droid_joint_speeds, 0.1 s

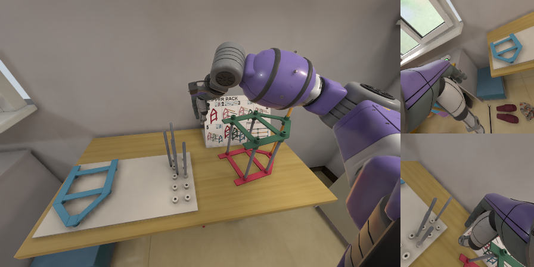R joints 98 70 -63 121 61 -84 57, 491 -284 327, 3 -1 -100, 99 -15 3, 11, tips 15 28 125, 15 66 125, 6 44 74, -10 40 66. L joints -2 60 71 125 83 -105 7, 295 456 365, 0 0 -100, -100 0 0, 96, tips 15 12 123, 21 -106 124, 4 -106 125, -13 -107 122. Torso joints 471. Base. Head -34 38. Camera 138 -48 593, 65 -44 -62, -56 -83 0

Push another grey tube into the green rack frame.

[-0.23, -0.49, -0.19, -0.04, -0.50, -0.05, 0.41, 0.88, 0.000, 0.000, 0.000, 0.000, 0.000, 0.000, 0.000, 0.000, 0.000, 0.000, 0.000, 0.000, 0.00, 0.00, 0.00, 0.00, 0.00, 0.00, 0.00, 0.00, 0.000, 0.000, 0.000, 0.000, 0.000, 0.000, 0.000, 0.000, 0.000, 0.000, 0.000, 0.000, 0.000, 0.000, 0.000, 0.00, 0.00, 0.00]
